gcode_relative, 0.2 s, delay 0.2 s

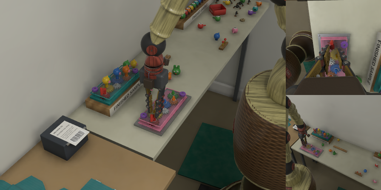R 506 113 69, -1 0 -100, 97 -22 -1, 22. Base. Camera 247 1080 931, 23 -75 -62, -96 -28 -2

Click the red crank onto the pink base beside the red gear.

G91 G1 X0.0 Y0.0 Z0.0 A0.0 B0.0 C0.0 S0.0
